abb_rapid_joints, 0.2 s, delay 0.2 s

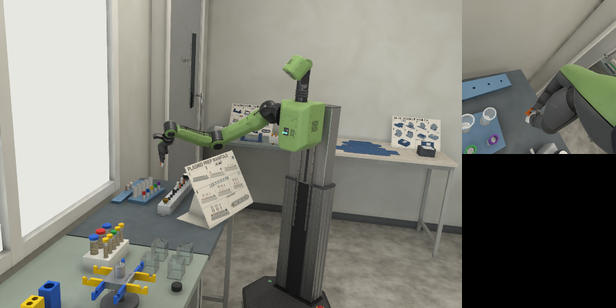R joints 33 46 73 -112 84, 457 -598 178, -1 0 -100, -38 -92 0, 1, tips 16 34 123, 17 56 125, 6 45 62, -10 43 56. Torso joints 786. Base. Camera 1787 1171 803, -71 -66 -25, -69 72 6
MoveAbsJ [32.8,45.9,72.7,-111.8,84.2], vmax, fine, tool0;
g_MoveTo 1.3;
Set_thumb [15.9,34.5,123.4];
Set_index [16.7,56.2,125.2];
Set_middle [6.4,45.3,62.4];
Set_ring [-9.9,42.8,55.8];
Set_torso [786.0];
Set_base [0.0,0.0,0.0];

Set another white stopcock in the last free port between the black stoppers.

MoveAbsJ [24.9,45.2,86.0,-109.6,78.1], vmax, fine, tool0;
g_MoveTo 0.0;
Set_thumb [18.0,45.3,119.7];
Set_index [17.7,45.8,121.5];
Set_middle [6.4,45.3,62.3];
Set_ring [-9.9,42.8,55.7];
Set_base [-0.1,0.0,0.0];
